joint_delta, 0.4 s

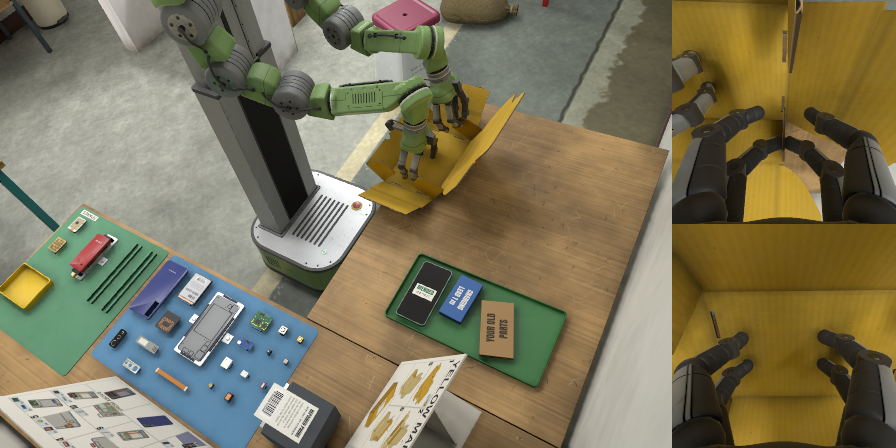R joints -19 12 39 47 41 -121 -29, 548 -34 17, 1 0 -100, 1 100 0, 75, tips 18 -46 147, 18 45 146, -18 47 146, -18 -46 147. L joints -11 -2 49 61 32 -109 -46, 590 115 64, 32 0 -95, 2 100 0, 43, tips 18 29 147, 18 -29 147, -18 -7 143, -18 7 143. Torso joints 765. Base. Camera 1039 -877 1128, -43 41 -80, 83 53 -17

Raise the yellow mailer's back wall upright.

R493512468488467533496517t500500500i500517501m500498500r500499501 L509588501351601362569501t500500500i500500500m500512494r500488494 T498 B500500500
